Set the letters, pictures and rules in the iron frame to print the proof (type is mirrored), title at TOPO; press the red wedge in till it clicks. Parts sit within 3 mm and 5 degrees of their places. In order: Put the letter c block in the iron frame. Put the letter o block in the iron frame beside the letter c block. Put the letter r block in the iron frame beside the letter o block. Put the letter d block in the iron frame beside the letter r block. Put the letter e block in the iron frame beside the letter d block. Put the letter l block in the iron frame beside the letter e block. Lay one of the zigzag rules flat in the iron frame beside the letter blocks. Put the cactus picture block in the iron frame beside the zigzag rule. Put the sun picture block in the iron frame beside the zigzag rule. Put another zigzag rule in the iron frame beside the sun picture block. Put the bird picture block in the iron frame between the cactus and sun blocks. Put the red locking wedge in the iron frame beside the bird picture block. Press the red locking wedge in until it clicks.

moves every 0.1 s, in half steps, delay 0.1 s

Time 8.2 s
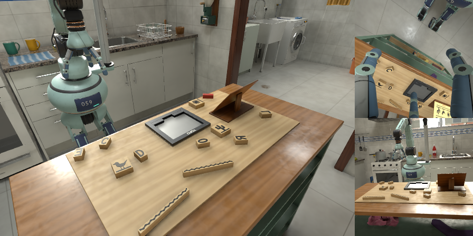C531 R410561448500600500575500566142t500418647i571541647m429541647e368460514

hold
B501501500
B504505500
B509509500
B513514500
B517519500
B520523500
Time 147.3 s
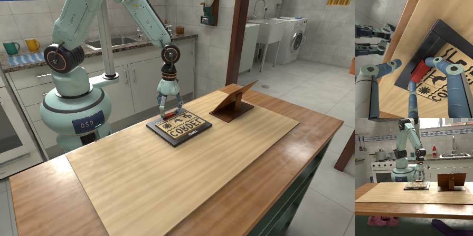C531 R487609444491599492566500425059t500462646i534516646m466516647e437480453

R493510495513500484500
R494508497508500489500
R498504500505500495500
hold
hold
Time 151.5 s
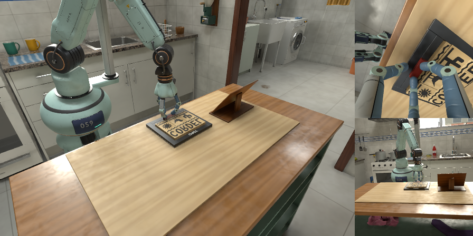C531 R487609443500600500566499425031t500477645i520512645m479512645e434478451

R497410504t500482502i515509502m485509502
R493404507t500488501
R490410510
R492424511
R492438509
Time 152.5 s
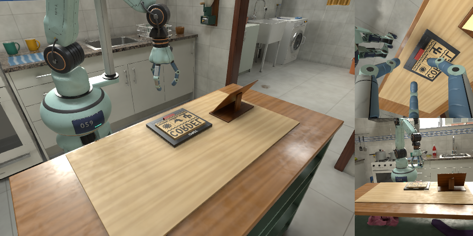C531 R485576446501600500566500424067t500458647i536521647m464521647e413466456

hold
hold
hold
hold
hold
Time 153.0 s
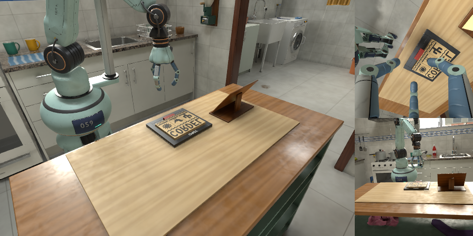C531 R485576446500600500566500424067t500458647i536521647m464521647e413466456

hold
hold
hold
hold
hold
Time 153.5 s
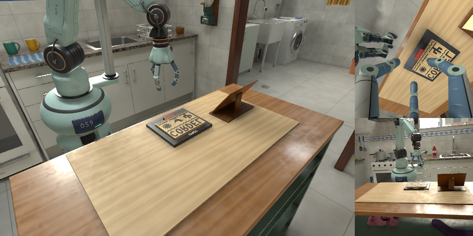C531 R485576446500600500566500424067t500458647i536521647m464521647e413466456

done
